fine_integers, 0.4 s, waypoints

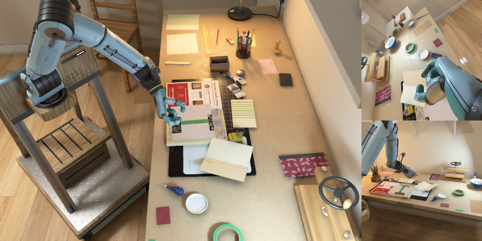R 739 229 230, 73 52 -45, 36 -85 -40, 10, tips 17 29 107, 18 64 108, 6 43 74, -10 40 66, -21 39 60. Camera 1384 -360 1152, -51 45 -73, 70 71 -5
73911,22921,22996,-22886,-1793,-12115,973,1721,2901,10651,1778,6423,10772,601,4326,7409,-977,4008,6635,-2147,3901,5983

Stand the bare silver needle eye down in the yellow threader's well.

77784,14424,16865,-26357,2529,-10163,739,1714,2832,10649,1775,6066,10785,603,4423,7406,-977,4008,6535,-2047,3901,5983
